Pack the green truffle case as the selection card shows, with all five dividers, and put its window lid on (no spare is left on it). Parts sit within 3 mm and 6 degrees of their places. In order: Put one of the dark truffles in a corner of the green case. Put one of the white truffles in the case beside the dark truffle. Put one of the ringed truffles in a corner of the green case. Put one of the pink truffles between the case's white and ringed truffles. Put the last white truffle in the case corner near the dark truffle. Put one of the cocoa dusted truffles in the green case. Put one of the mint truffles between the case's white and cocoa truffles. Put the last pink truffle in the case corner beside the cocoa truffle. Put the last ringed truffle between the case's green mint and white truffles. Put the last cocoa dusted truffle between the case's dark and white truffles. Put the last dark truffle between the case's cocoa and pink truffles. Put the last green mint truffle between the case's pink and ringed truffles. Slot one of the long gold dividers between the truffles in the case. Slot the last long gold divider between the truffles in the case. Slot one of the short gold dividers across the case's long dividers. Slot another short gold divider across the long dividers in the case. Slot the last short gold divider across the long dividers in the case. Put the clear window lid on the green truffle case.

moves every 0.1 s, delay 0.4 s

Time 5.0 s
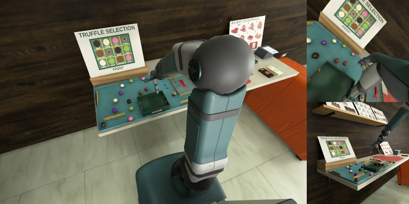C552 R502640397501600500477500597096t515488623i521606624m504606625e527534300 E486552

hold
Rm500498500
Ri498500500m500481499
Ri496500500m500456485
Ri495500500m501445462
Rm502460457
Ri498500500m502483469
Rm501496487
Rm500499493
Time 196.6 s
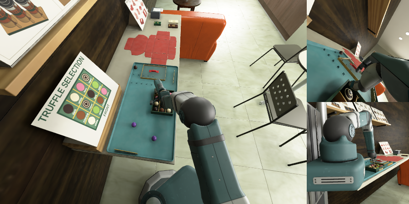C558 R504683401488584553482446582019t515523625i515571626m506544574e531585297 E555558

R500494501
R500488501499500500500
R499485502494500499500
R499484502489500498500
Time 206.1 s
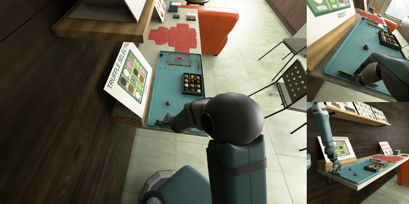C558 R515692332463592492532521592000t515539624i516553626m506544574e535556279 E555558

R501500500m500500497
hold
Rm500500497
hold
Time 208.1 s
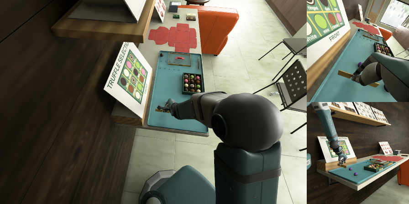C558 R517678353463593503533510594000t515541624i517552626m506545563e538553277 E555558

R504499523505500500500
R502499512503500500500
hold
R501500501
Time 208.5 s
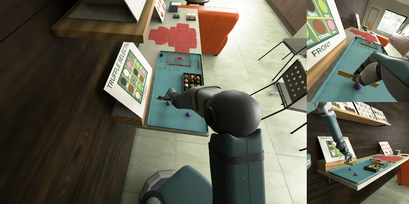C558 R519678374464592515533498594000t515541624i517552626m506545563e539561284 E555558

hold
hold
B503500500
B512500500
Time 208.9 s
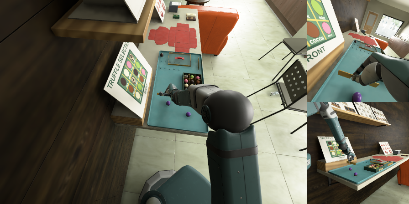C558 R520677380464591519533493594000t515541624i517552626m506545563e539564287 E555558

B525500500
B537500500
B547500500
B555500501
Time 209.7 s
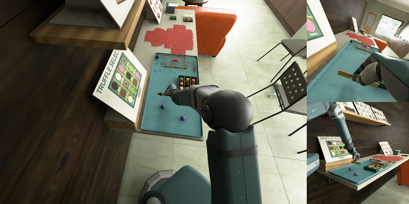C558 R520677381464591520533493594000t515541624i517552626m506545563e540564287 E555558

B550500500
B542500501
B531500501
B518500500
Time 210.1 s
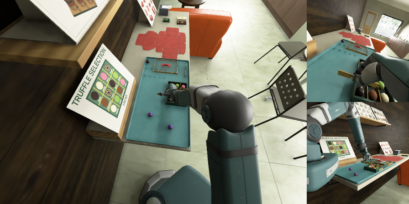C558 R520678380464591520533493594000t515541624i517552626m506545563e539564287 E555558

hold
hold
hold
hold
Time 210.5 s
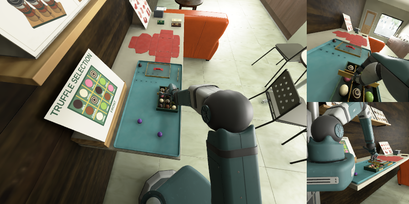C558 R520678380464591519533493594000t515541624i517552626m506545563e539564287 E555558

R502503500499501500500
R502505499
R502507499499501501500
R502508500
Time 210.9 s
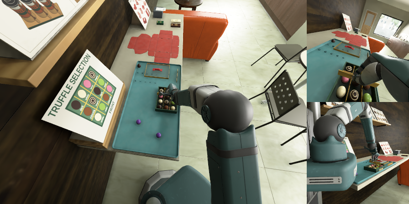C558 R520677381464591520533493594000t515541624i517552626m506545563e540564287 E555558

R502509500t503510496i502488495
R502509499500500500500
R502505499
R502502500
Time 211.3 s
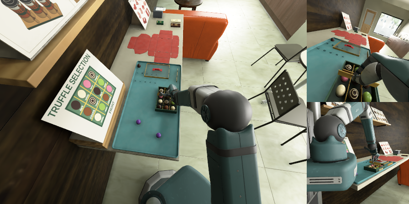C558 R521679380464591519534494594000t515541624i517552626m506545563e540565288 E555558

R501502500499499499500
R500502499499498498500
R500502499499498498500
R500502499499498498500
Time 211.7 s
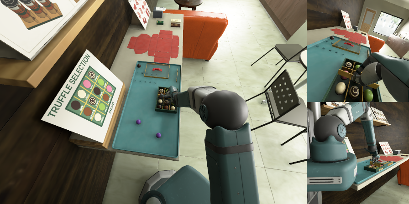C558 R521683380464591519535494594000t516540624i517552625m506545563e540568289 E555558

R500501499499498498500
hold
R500500500
hold
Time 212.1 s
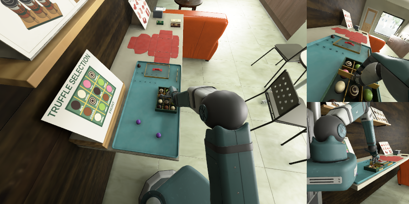C558 R522684380466592517533495594000t516540624i517552625m506545563e540568290 E555558

hold
R499499500502499499500
R499498500503497498500
R499503500
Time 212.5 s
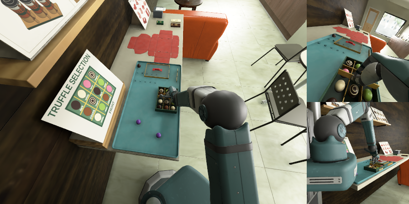C558 R522684380467593515531495595000t516540624i517552625m506545563e540568290 E555558

R499508500
R500510500501500500500
R500509500
R500507499
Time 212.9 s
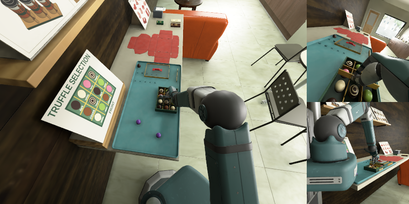C558 R521684380468593517529492596000t516540624i517552625m506545563e539568290 E555558

R500504500t501508498i501492497
R500501500t500503499i500497499
Rt500499500i500501500
Rt500497500i500503500
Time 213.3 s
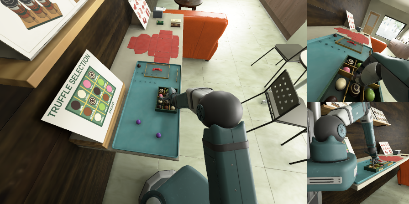C558 R521688380468593518528491596000t516540624i517552625m506545563e539571291 E555558

Rt501496500i500504500
hold
Rt501497500
Ri500501500
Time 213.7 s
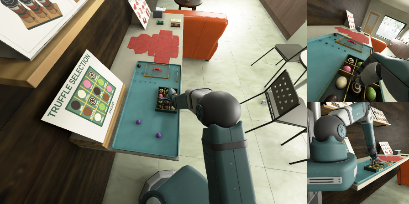C558 R521689380468593518528491596000t516539624i516553626m506545563e539572292 E555558

R500499500t501498500
R500498500t501498500
R500497500
hold
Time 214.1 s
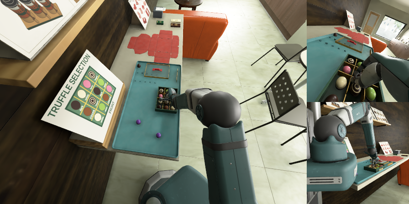C558 R521689380468593518528491596000t516536624i516557626m506545563e539572292 E555558

hold
hold
R500494499
R500488499t501493500i499508500m500500502
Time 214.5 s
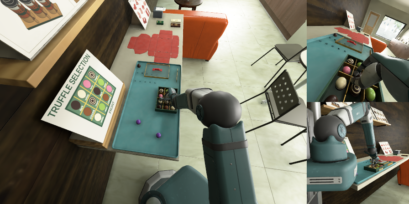C558 R521688380468593518528491596002t516534624i517557626m506545563e539571291 E555558

R500483500t500489501i499514500m500497504
R500481502501499499500t499491501m500499507
R501487508504497497500m500500504
R501494513507495495500t499498500m500500506
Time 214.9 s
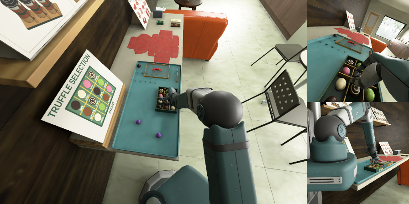C558 R521686380468593518528491596002t517534624i517557626m506545563e539570291 E555558

R502498517510493493500m500500505
R502499520512492491500
R502499521512493491500
R502499520512493491500m500501501
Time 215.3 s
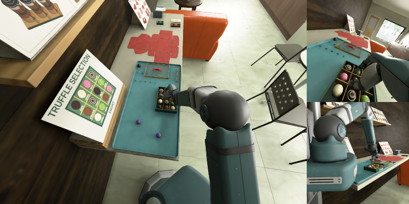C558 R521680383471593521525486596018t516524625i516570626m507543569e539567289 E555558

R502500520512493490500
R502500520512494490500
R502500520512495490500
R502500518512495491500
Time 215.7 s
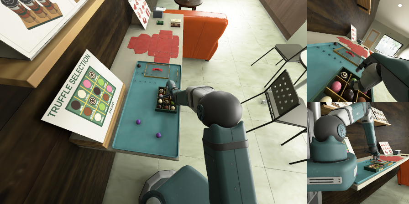C558 R523679392480592534511468594019t516523625i516571626m507543573e540571292 E555558

R502500513509497493500
R501499508505498495500
R501499504503499498500
hold
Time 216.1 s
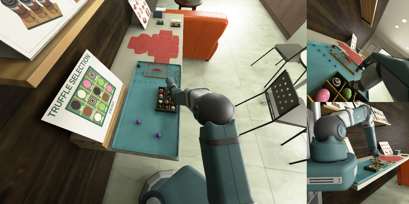C558 R524679401491587548496451587019t515523625i516571626m507544574e539578295 E555558

hold
hold
R500503499
R500506499
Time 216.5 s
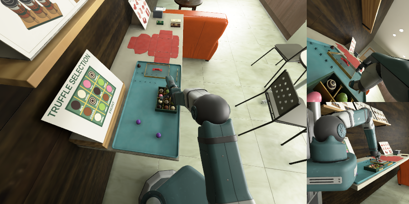C558 R525679405494584554491446583019t515523625i516571626m507544574e539582297 E555558

R500509500
R500510500
R500509500
R500507499
R501504498
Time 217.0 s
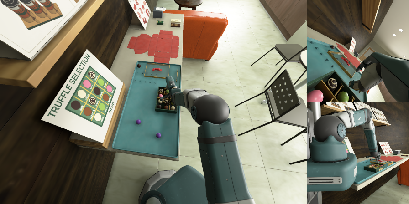C558 R525680404494584554491446583019t515523625i516571626m507544574e539583297 E555558

R502501497
hold
hold
hold
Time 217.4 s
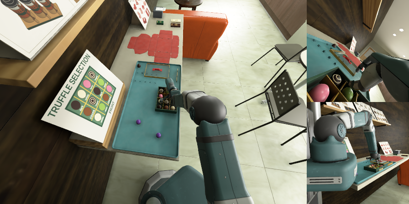C558 R524684404494584554491446583019t515523625i516571626m507544574e539586298 E555558

R499496500
R500492500
R503490498500500500500
R508490494500501500500
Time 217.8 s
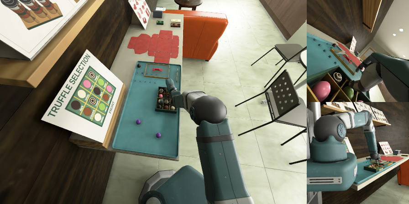C558 R525685404494584554491446583019t515523625i516571626m507544574e539586298 E555558

R514492488500502500500
R519495484500503500500
R519497485500503500500
R516501487
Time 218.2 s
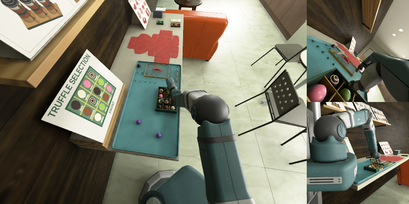C558 R526681403495584554492446583019t515523625i516571626m507544574e540584297 E555558

R510506492499501500500
R505511496
R503513499500500500500
R502511500
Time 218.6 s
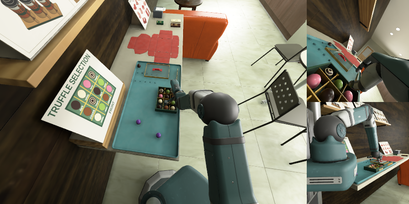C558 R533679397497584555495445584019t515523625i516571626m507544574e543578295 E555558

R501507501500500500500
R501502502
R501500502
R501500501
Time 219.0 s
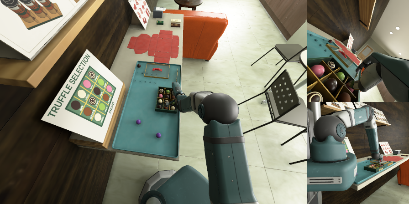C558 R535684395497584554496446584019t515523625i516571626m507544574e544580296 E555558

hold
hold
R500493499
R499487499499500500500
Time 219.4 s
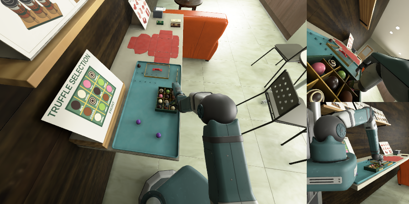C558 R535685396498584554496446584019t515523625i516571626m507544574e544581297 E555558

R499484499494500500500
R500484500489500499500
R500484502485500499500
R499485501483500499500t500506500i500494500
R496486496483500500500t500502500i500497500
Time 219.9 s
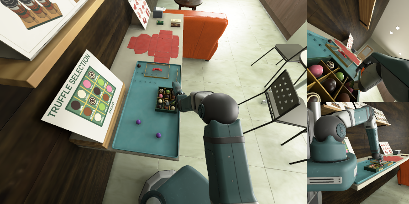C558 R535682396498584554496446584019t515523625i516571626m507544574e544579296 E555558

R491489489486500501500t500506499i500494499m500500499
R482496476491499502500t500505500i500494500m499500500
R473501465494498503500i500495500
R469502460496498504500t500503500i500496500m500500501
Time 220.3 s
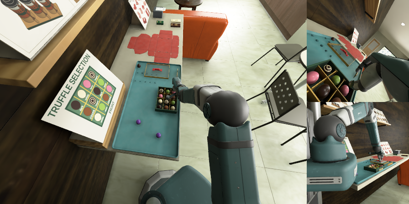C558 R535676395498594535495465593018t515524625i516570626m507544574e544571292 E555558

R468503458497498505500i500498500
R468504458497498505500t500504499i500495499m500500499
R467504457496497504500t500503500i500498500m500499500
R466504457496497504500t500503499i500497499
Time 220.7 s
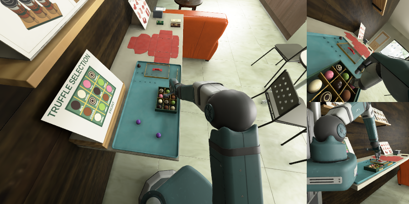C558 R527674385495598520495479598008t516531624i516563626m506544574e541564287 E555558

R466503457496497504500t499500500i500501500m500500501
R466503457496496504500t500502499i501497499m500501500
R466504457496496504500t500506498i501494498m500500497
R466504457496496504500t501509497i502490497
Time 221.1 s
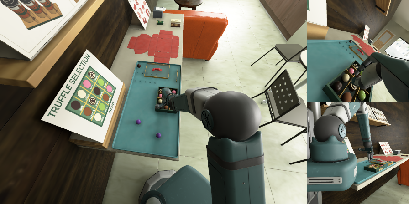C558 R514676366488598516493483598002t516534624i516559625m506544574e535557281 E555558

R466504457495495504500i501493498m500500497
R466504457495495503500t500504499m500500497
R465504456495494503500t499495502i498506502m500500503
R465503456496494503500t499494502i498508502m500500502
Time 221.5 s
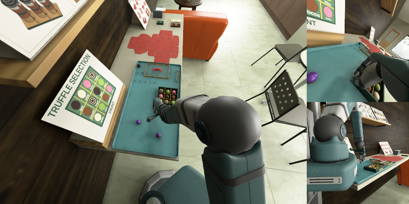C558 R499677348481598510488488599000t516537623i517556624m506544573e529553275 E555558

R466503457496494503500m500500502
R468504459495494503500m500500502
R470503463496494502500
R477502472497495501500m500500501
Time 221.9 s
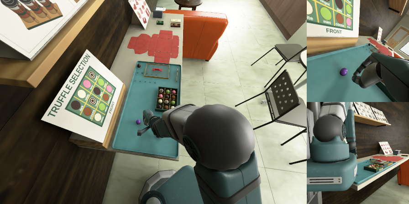C558 R485679329476597502481494598000t516539622i517553624m506543571e522550269 E555558

R485501482498497501500
R493500491
hold
R499500499
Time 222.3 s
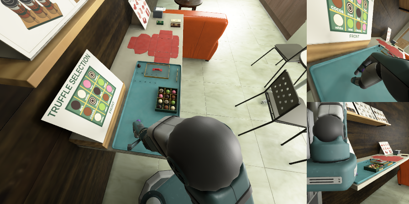C558 R471681312473596494472498596002t515535624i516559625m506543574e515549263 E555558

hold
hold
B503500501
B507500503
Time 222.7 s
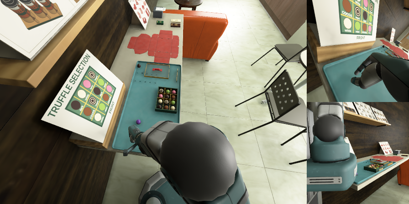C558 R468681307472596491470500595002t515534624i516560625m506543574e513549261 E555558

B511500506
B516500509
B521500511
B526500512
B530500515
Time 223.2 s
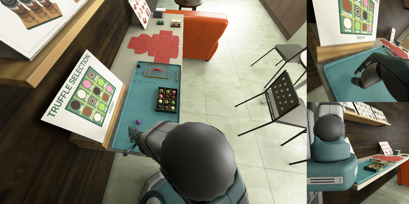C558 R468681307472596491470500595002t515534624i516560625m506543574e513549261 E555558

B535501517
B539501519
B542501519
R500500500 B546501521
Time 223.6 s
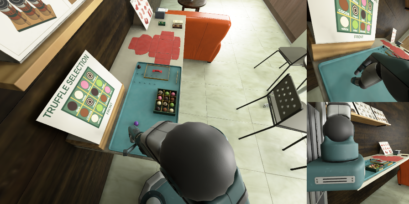C558 R468681307472596491470500595002t515534624i516560625m506543574e513549261 E555558

B550501524
B554501525
B557501527
B560502529
